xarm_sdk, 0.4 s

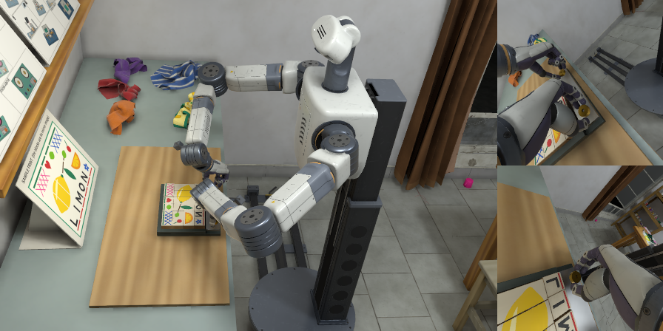R 394 -84 864, -1 1 -100, -74 -67 0, 27, tips 15 26 124, 24 67 125, 6 68 126, -10 40 66, -21 39 60. L 395 87 860, 0 1 -100, 18 98 1, 26, tips 14 -26 124, 24 -67 125, 6 -66 125, -10 -43 56, -22 -42 50. Base. Camera 471 1316 2029, -11 -79 -61, -99 8 7
right.set_servo_cartesian([393.6, -83.6, 864.0, 179.8, 0.6, -47.7])
right.set_gripper_position(236)
right.move_thumb(14.6, 26.0, 124.1)
right.move_index(23.6, 67.3, 125.4)
right.move_middle(6.0, 68.0, 125.7)
right.move_ring(-9.7, 40.0, 66.2)
right.move_little(-21.2, 39.1, 59.8)
left.set_servo_cartesian([395.4, 87.0, 860.0, 179.5, -0.3, 169.3])
left.set_gripper_position(228)
left.move_thumb(13.8, -25.8, 124.0)
left.move_index(23.8, -67.1, 125.5)
left.move_middle(5.9, -66.0, 125.0)
left.move_ring(-10.0, -42.8, 55.8)
left.move_little(-21.7, -41.7, 50.5)
base.move(0.0, 0.0, 0.0)

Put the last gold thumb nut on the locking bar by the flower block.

right.set_servo_cartesian([393.4, -84.3, 857.7, 179.7, 0.1, -15.9])
right.move_thumb(14.5, 26.1, 124.1)
right.move_index(23.3, 66.5, 125.5)
right.move_ring(-9.7, 40.3, 65.4)
right.move_little(-21.4, 39.6, 59.4)
left.set_servo_cartesian([393.6, 85.7, 856.8, 179.9, -0.1, 200.7])
left.move_thumb(14.1, -26.2, 124.0)
left.move_index(23.8, -66.9, 124.9)
left.move_middle(5.9, -66.9, 125.0)
left.move_ring(-10.0, -40.8, 60.4)
left.move_little(-21.7, -40.2, 53.5)
base.move(0.0, 0.1, 0.0)
